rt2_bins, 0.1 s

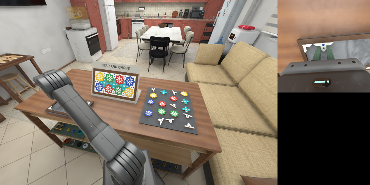R 652 428 31, 0 0 -100, -42 -91 0, 18. Base. Camera -85 -16 633, 75 -16 -64, -21 -98 0

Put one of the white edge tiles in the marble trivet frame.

0 128 128 128 128 128 128 179 128 128 128
